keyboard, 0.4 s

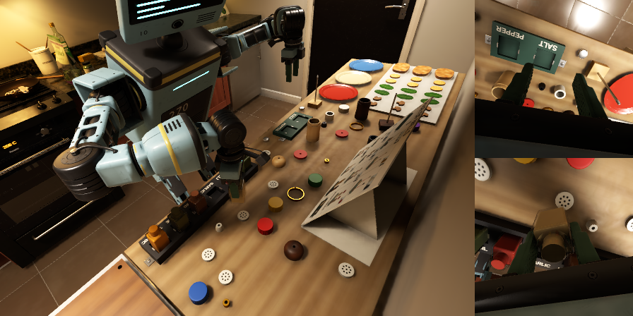R -57 525 506, 0 100 6, -15 6 -99, 44. L 184 435 1032, 1 100 0, 55 -1 83, 55. Base. Camera 1479, -7 64 77, 99 10 0

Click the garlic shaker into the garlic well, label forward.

R> a64 f3 w46 i2 e25 j3 x9
